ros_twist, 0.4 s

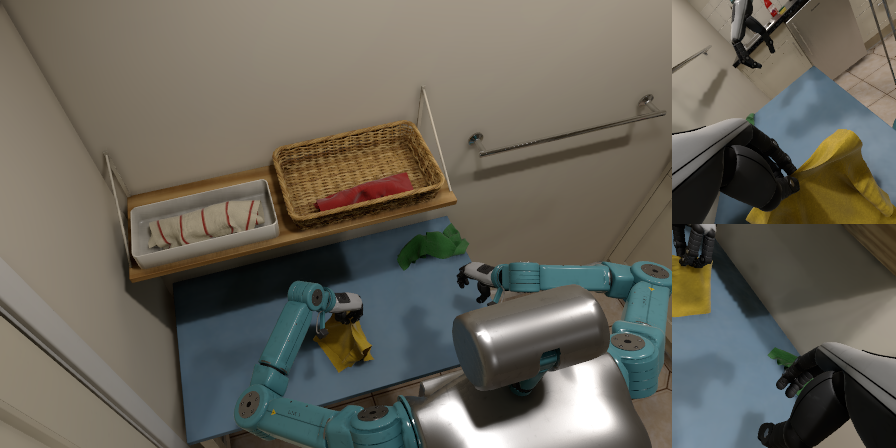R 418 -154 183, 0 0 -100, 95 33 0, 44, tips 15 17 124, 21 76 125, 4 77 125. L 454 182 133, 0 0 -100, -20 98 0, 0, tips 16 -42 122, 22 -57 124, 3 -56 124. Base. Camera -164 346 1386, 60 -14 -79, -27 -96 -3

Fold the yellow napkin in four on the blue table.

right_twist: {linear: {x: 0.000, y: 0.000, z: 0.000}, angular: {x: 0.00, y: 0.00, z: 0.00}}
right_gripper: {position: 0.044}
right_thumb: {thumb_x: 0.000, thumb_y: 0.000, thumb_z: 0.000}
right_index: {index_x: 0.000, index_y: 0.000, index_z: 0.000}
right_middle: {middle_x: 0.000, middle_y: 0.000, middle_z: 0.000}
left_twist: {linear: {x: -0.003, y: 0.000, z: 0.088}, angular: {x: 0.00, y: 0.00, z: 0.00}}
left_gripper: {position: 0.000}
left_thumb: {thumb_x: 0.000, thumb_y: 0.000, thumb_z: 0.000}
left_index: {index_x: 0.000, index_y: 0.000, index_z: 0.000}
left_middle: {middle_x: 0.000, middle_y: 0.000, middle_z: 0.000}
cmd_vel: {linear: {x: 0.000, y: 0.000}, angular: {z: 0.000}}
